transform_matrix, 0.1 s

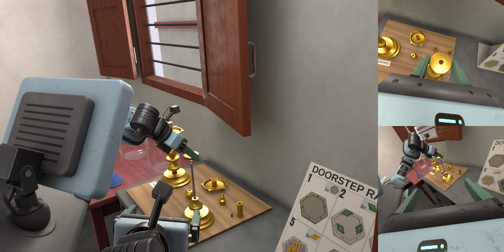R 405 -57 361, 20 94 -28, 96 -24 -11, 110. L 503 397 270, 60 27 -75, 41 -91 0, 53. Base. Camera 420 -587 718, 9 94 -34, 99 -12 -9
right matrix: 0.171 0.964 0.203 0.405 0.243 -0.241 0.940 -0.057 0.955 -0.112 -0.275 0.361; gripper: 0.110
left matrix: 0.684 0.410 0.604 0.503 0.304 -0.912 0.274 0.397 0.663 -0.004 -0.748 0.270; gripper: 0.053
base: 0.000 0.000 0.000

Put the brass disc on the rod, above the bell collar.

left matrix: 0.682 0.411 0.605 0.502 0.306 -0.912 0.275 0.397 0.664 -0.002 -0.747 0.268; gripper: 0.041
